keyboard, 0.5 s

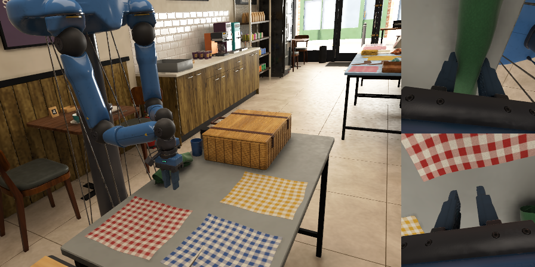R -153 570 1021, 0 100 0, -87 0 50, 29. L -177 594 1250, 4 100 -2, -87 4 50, 34. Base. Camera 1451, -3 34 94, 100 7 0

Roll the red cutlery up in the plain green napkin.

L> d21 f25 s12 j1 x8
